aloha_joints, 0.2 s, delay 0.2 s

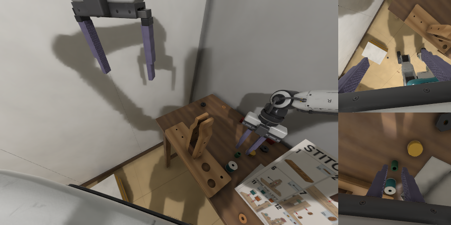R joints 109 32 -142 82 -49 61 -127, 465 -244 63, -23 11 -97, -45 -89 0, 34. L joints 148 38 -122 96 -47 95 -132, 407 209 406, 0 0 -100, 0 -100 0, 128. Torso joints 391. Base. Head 15 47. Camera 147 21 560, 66 18 -73, 26 -97 0
[2.575, 0.664, -2.123, 1.682, -0.822, 1.658, -2.311, 1.00, 1.896, 0.556, -2.480, 1.435, -0.856, 1.069, -2.217, 0.26, 0.391, 0.000, 0.000, 0.000, 0.263, 0.820]

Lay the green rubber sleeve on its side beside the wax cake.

[2.576, 0.663, -2.122, 1.679, -0.820, 1.660, -2.312, 1.00, 1.755, 0.676, -2.284, 1.304, -0.804, 1.227, -2.196, 0.26, 0.390, 0.000, 0.000, 0.000, 0.262, 0.820]
